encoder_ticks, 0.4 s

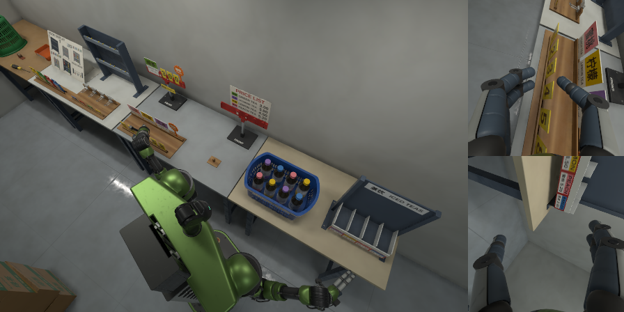R joints 50 8 134 6 -109 -48, 465 -537 109, 90 -20 -39, 43 29 85, 126, tips 0 -75 146, 12 74 147, -12 74 147. L joints 91 24 114 30 -73 111, 105 859 152, -14 74 -66, 88 40 26, 34, tips 0 26 146, 12 -25 146, -12 -25 146. Torso joints 366. Base. Camera 4 -285 1442, 32 41 -86, 78 -62 -1
2612,2133,3571,2111,803,1507,126,0,-75,146,12,74,147,-12,74,147,3083,2323,3344,2387,1214,3310,34,0,26,146,12,-25,146,-12,-25,146,366,0,0,2048

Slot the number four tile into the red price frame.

2612,2133,3571,2111,803,1507,126,0,-75,146,12,74,147,-12,74,147,2985,2343,3265,2209,1181,3265,21,0,19,146,12,-19,146,-12,-19,146,366,0,0,2048
